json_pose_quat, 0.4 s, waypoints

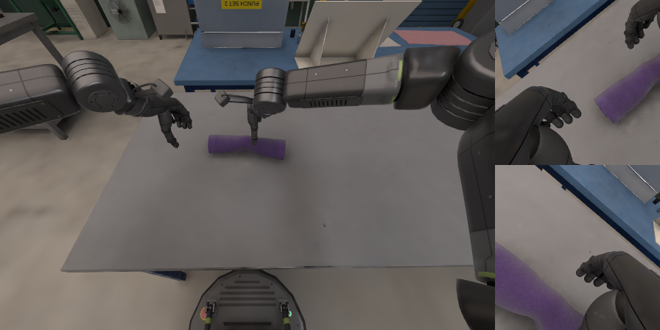R 575 -17 89, 0 4 -100, 100 7 0, 89, tips 15 -5 124, 21 98 125, 4 99 125, -13 99 121, -28 98 106. L 507 187 137, -6 -15 -99, -98 19 3, 64, tips 14 -7 124, 21 -87 126, 4 -87 125, -13 -87 122, -28 -89 109. Base. Head 0 46. Camera 137 2 484, 60 0 -80, 0 -100 0
{"right": {"position": [0.575, -0.017, 0.089], "rotation": [0.015, -0.683, -0.730, -0.013], "gripper": 0.089, "thumb": [0.015, -0.005, 0.124], "index": [0.021, 0.098, 0.125], "middle": [0.004, 0.099, 0.125], "ring": [-0.013, 0.099, 0.121], "little": [-0.028, 0.098, 0.106]}, "left": {"position": [0.507, 0.187, 0.137], "rotation": [0.072, 0.635, -0.768, 0.037], "gripper": 0.064, "thumb": [0.014, -0.007, 0.124], "index": [0.021, -0.087, 0.126], "middle": [0.004, -0.087, 0.125], "ring": [-0.013, -0.087, 0.122], "little": [-0.028, -0.089, 0.109]}, "base": [0.000, 0.000, 0.000], "head": [-0.001, 0.799]}

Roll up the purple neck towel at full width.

{"right": {"position": [0.568, -0.055, 0.094], "rotation": [0.039, -0.658, -0.751, -0.031], "middle": [0.004, 0.098, 0.125], "ring": [-0.013, 0.099, 0.122], "little": [-0.028, 0.099, 0.105]}, "left": {"position": [0.543, 0.146, 0.115], "rotation": [0.066, 0.635, -0.769, 0.042], "gripper": 0.076, "thumb": [0.015, -0.001, 0.124], "index": [0.021, -0.092, 0.126], "middle": [0.004, -0.092, 0.125], "ring": [-0.013, -0.093, 0.122], "little": [-0.028, -0.093, 0.108]}}
